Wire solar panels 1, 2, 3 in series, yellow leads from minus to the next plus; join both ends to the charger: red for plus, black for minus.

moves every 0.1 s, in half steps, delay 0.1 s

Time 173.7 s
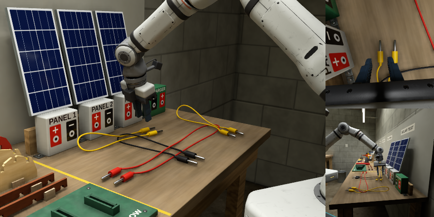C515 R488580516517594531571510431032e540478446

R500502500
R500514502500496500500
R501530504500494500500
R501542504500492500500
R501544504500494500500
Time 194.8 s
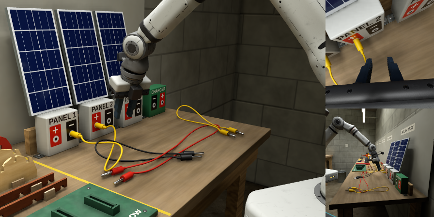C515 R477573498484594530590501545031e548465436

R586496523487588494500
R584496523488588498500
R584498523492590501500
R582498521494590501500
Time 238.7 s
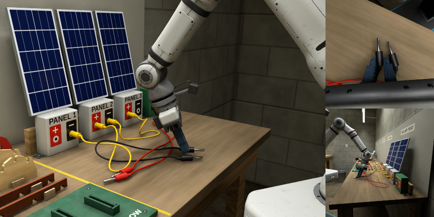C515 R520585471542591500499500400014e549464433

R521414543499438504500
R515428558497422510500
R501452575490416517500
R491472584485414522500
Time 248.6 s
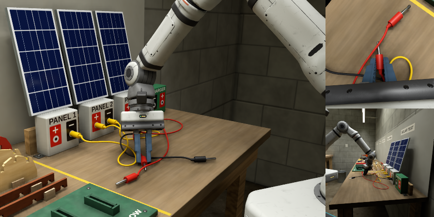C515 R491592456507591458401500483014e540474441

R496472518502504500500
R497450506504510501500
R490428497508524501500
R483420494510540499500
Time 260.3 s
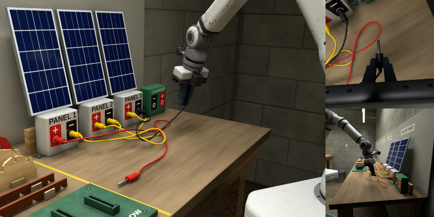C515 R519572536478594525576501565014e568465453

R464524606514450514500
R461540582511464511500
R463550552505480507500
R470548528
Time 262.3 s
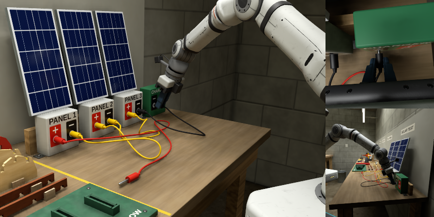C515 R499583563466591522556500583014e558491474

R478500513503500504500
R480500512
R485500508
R492500503
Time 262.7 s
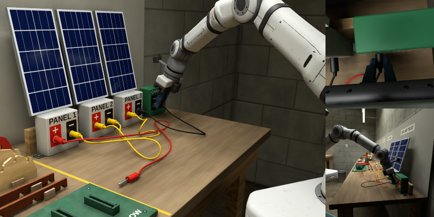C515 R499583563466591522555501583014e558492475

R496500499
R500500498
hold
hold
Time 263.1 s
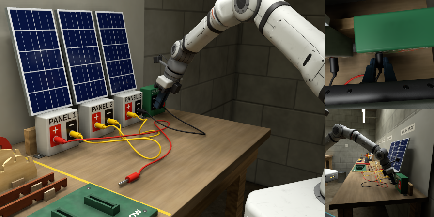C515 R499583563465591523556500583014e559490474

R500500498500500500518
hold
hold
R502498500502500502500
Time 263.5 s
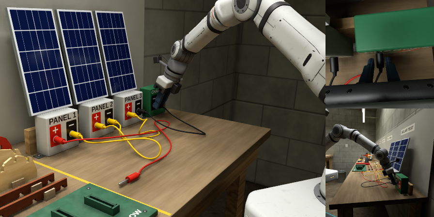C515 R499583562465591523556500583032e559490474

hold
hold
hold
R511482491
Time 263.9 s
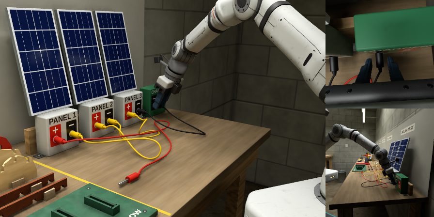C515 R499583563464590524555500583032e559490474

R523464479500498500500
R526452453500492500500
R519456428500482500500
R502470402500470500500
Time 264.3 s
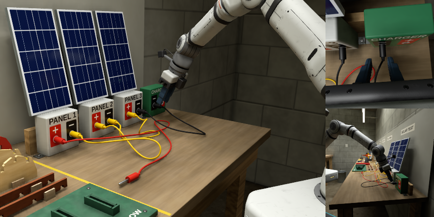C515 R504575554463590522550500586032e563479467

R489484384498462500500
R480494374498458498500
R478496372500456500500
R478494372500456500500
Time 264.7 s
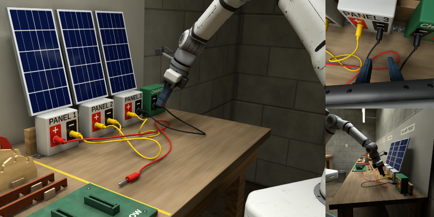C515 R501573532459590512528500596032e564471459

R480496372498456500500
R478498372498456500500
R480498372498456500500
R480498374498456500500
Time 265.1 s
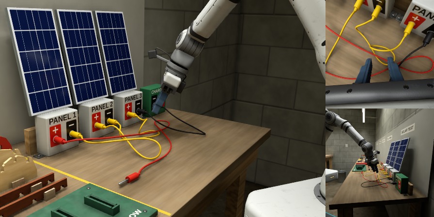C515 R496572503457590498493500600032e564462445

R480500374498458500500
R482504375500458500500
R482504373500456500500
R482504375500456500500
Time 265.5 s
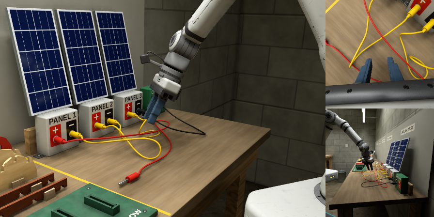C515 R491573477460591485464499593032e563458436

R482506375498456500500
R484506375498458500500
R484508375498458500500
R483510379500458500500
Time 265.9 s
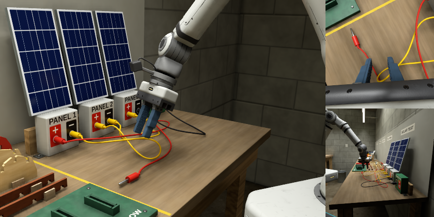C515 R488574451467591474437500578032e560456427

R484516387500460500500
R490526418498472500500
R496536453498484500500
R498528482
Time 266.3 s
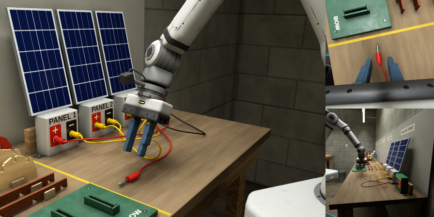C515 R485579434473591468423500564032e556456423

R499512494500498500500
hold
hold
hold
hold
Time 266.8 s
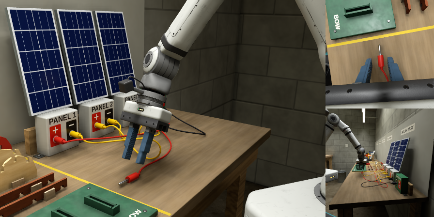C515 R485581433474591467422500562032e553457423

R499514504
R499528504500498500500
R499540504
R500540502500498500500
R502538502
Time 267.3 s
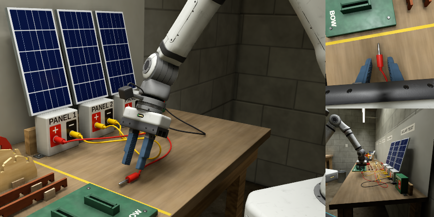C515 R485586433474591467421500561032e550460425

R502530502
R502518500
R500506500
hold
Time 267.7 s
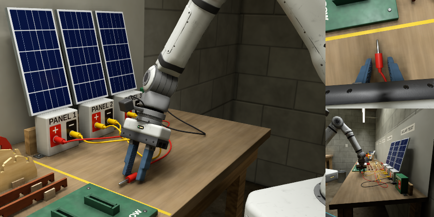C515 R485593434475591467421500561032e546463427

R500500500500500500468
hold
hold
hold
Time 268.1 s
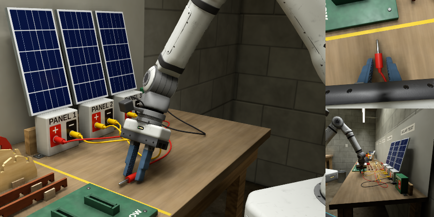C515 R485593434474591467421500561023e546463427

hold
hold
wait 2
R500476498500506500500
R502448500500514500500
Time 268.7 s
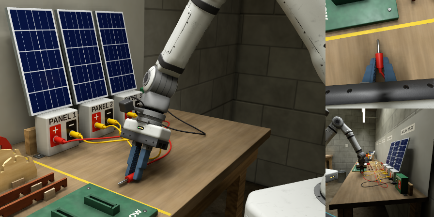C515 R485592434474591467421500561014e547462427

R507422507500524500500
R512414520500530500500
R517428555500534500500
R525450588500534500500
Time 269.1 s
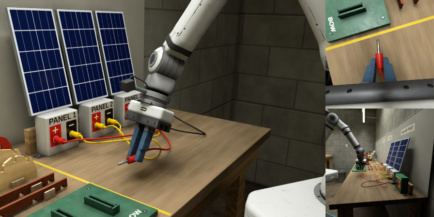C515 R487577437469591472433500574014e560454422

R528468612500536500500
R529476619500536500500
R530478617500534500500
R531480619500534498500
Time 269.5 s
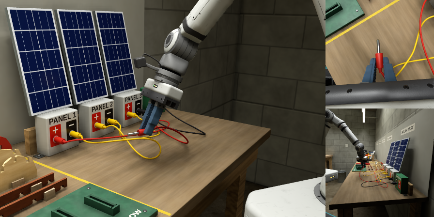C515 R493570459462590480454500589014e566453427

R531482619502536498500
R531484619502536500500
R531488619500536500500
R531492621500534498500
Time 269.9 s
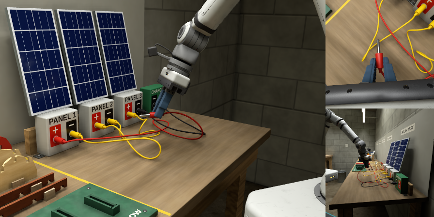C515 R500566483459591490478500597014e570455435

R531496621502534498500
R533500621502536500500
R533504621502536500500
R533506621500536500500
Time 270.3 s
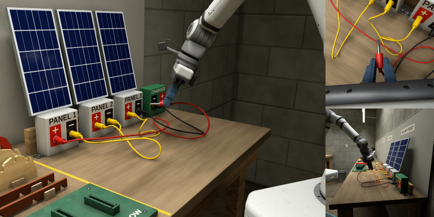C515 R507566508458591501502500600014e571459445

R533510619500536498500
R533514619502536500500
R533518619502534500500
R533518619500534500500
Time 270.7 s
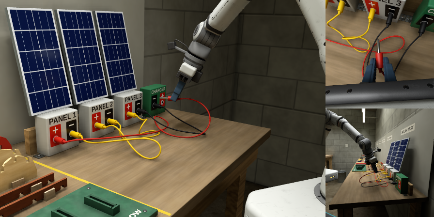C515 R513568530459591510524501597014e571464454

R533518619500534498500
R530520615502534498500
R518534599502528500500
R502548579502522500500
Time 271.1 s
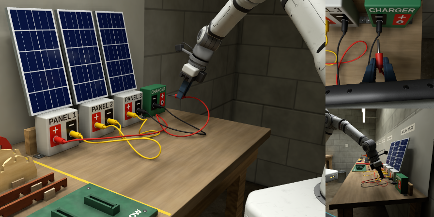C515 R521572557464591520549500587014e571478470

R485554553
R478546527
R485528508
hold
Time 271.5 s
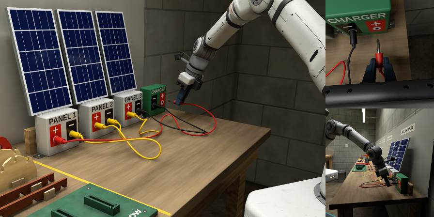C515 R518582567465591523555500583014e568487476

hold
R500498500
hold
R498500502
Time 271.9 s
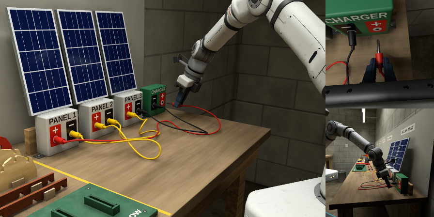C515 R518583567465591523555500583014e568487476

R489500507
R478500513
R476500517
R478500515
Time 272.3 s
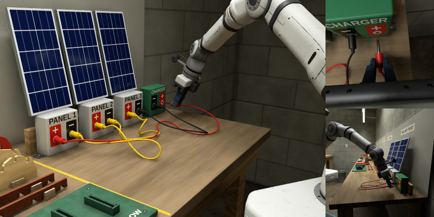C515 R515583569465591523555500583014e566491477

R478498515
R476500515
R474500517
R476500517
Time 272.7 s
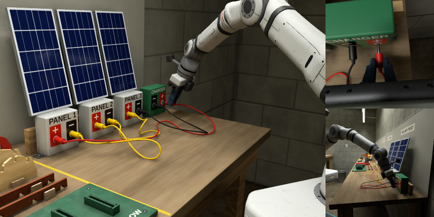C515 R511583572466591523555500584014e564495479

R476500517502502502500
R474498517
R469500520
R471500521
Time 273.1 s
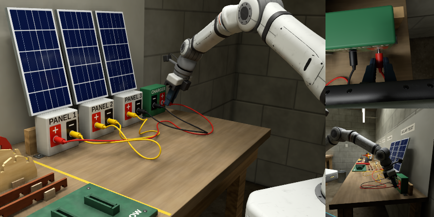C515 R509583573466592522555501583014e562498480

hold
hold
R487500508
R496500503
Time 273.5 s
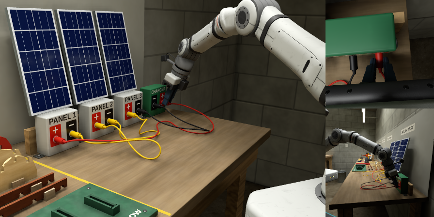C515 R507583574467592521555501584014e562500481

R500500502
R502500498
hold
hold
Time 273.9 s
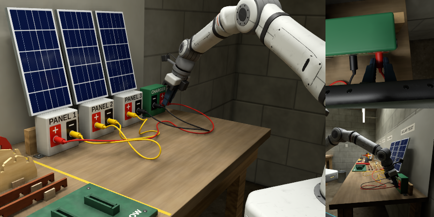C515 R507583574465591523555500583014e562498480

R504498499500500500518
hold
hold
hold
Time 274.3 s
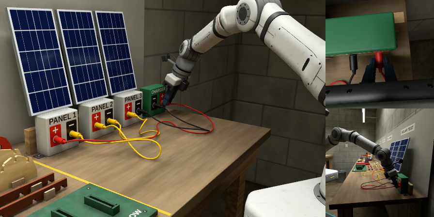C515 R508583574465591523555500583025e562497480

R500500500
hold
R502498498
R511482491
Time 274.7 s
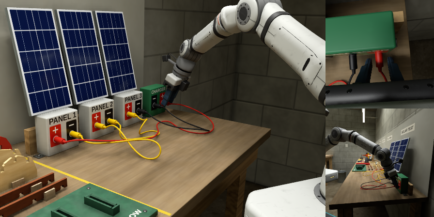C515 R508583574465591523555500583032e562497480

R522464485
R537448477
R548440468500500500528
R564438458
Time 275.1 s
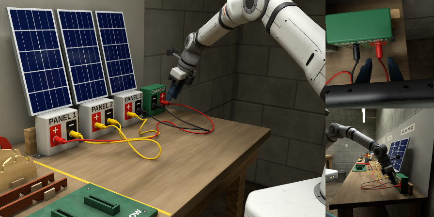C515 R515574570465591524555500583034e567487475

R575438449
R584440444
R586440442
R588440443
